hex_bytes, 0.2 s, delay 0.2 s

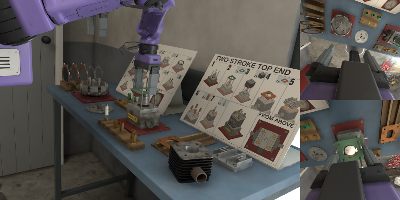R 1 230 940, 0 100 0, 56 0 -83, 77. L -220 67 1183, 0 100 0, 61 0 -79, 94. Base. Camera 371, 2 28 96, 100 -8 0

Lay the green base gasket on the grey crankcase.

8057FD88F8008008004C4800800800800800800000800800800
